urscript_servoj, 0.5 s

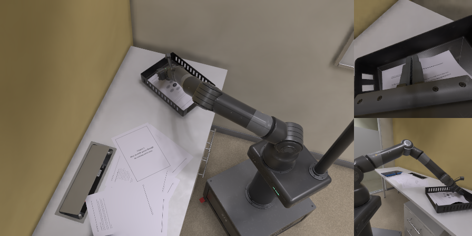R joints 39 64 -46 89 136 18 84, 304 -769 41, 11 -77 -62, -99 -15 1, 2. Camera 917 447 1599, -29 -47 -83, -88 47 4
servoj([0.6881, 1.1197, -0.8022, 1.5463, 2.3761, 0.3215, 1.4632])
rq_move(251)

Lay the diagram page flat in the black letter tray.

servoj([0.7015, 1.1691, -0.8200, 1.5373, 2.3989, 0.4212, 1.4167])
rq_move(209)
